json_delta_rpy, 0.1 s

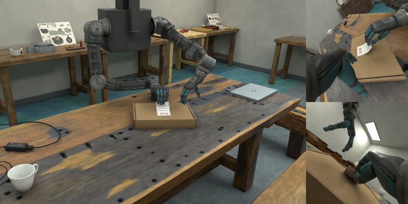R 471 -19 89, 66 -33 -67, 66 -17 73, 0, tips 15 42 123, 21 54 124, 4 51 125, -12 50 121. L 592 92 138, 0 14 -99, 11 98 14, 96, tips 15 10 124, 21 -104 125, 5 -104 125, -12 -105 121. Base. Camera 1699 -916 711, -77 52 -38, 55 83 3

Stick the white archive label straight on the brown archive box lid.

{"left": {"position": {"x": -3.5, "y": -6.9, "z": -3.1}}}
